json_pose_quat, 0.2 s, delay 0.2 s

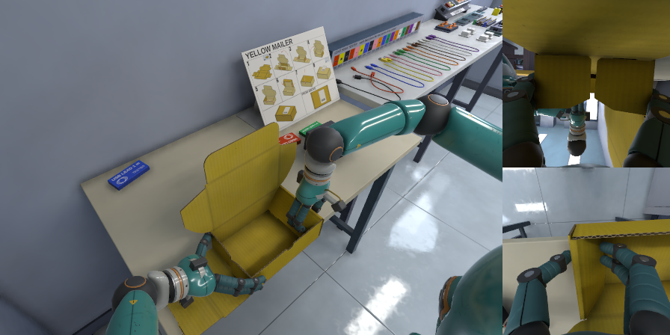R 475 76 851, 0 3 -100, -8 100 3, 38, tips 0 -28 145, 12 27 146, -12 28 147. L 488 277 847, 3 -90 -43, 100 4 0, 126, tips 0 91 134, 12 -73 146, -12 -74 144. Base. Camera 201 453 1444, 58 -44 -68, -60 -80 0
{"right": {"position": [0.475, 0.076, 0.851], "rotation": [0.001, -0.039, 0.999, 0.015], "gripper": 0.038, "thumb": [0.000, -0.028, 0.145], "index": [0.012, 0.027, 0.146], "middle": [-0.012, 0.028, 0.147]}, "left": {"position": [0.488, 0.277, 0.847], "rotation": [0.384, 0.587, 0.609, -0.370], "gripper": 0.126, "thumb": [0.000, 0.091, 0.134], "index": [0.012, -0.073, 0.146], "middle": [-0.012, -0.074, 0.144]}, "base": [0.000, 0.000, 0.000]}

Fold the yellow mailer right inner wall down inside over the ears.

{"right": {"position": [0.475, 0.074, 0.827], "rotation": [0.004, -0.039, 0.999, -0.022], "gripper": 0.036, "thumb": [0.000, -0.027, 0.146], "index": [0.012, 0.025, 0.146], "middle": [-0.012, 0.027, 0.147]}, "left": {"position": [0.489, 0.277, 0.847], "rotation": [0.385, 0.587, 0.611, -0.367], "thumb": [0.000, 0.072, 0.145], "index": [0.012, -0.050, 0.152], "middle": [-0.012, -0.058, 0.149]}}
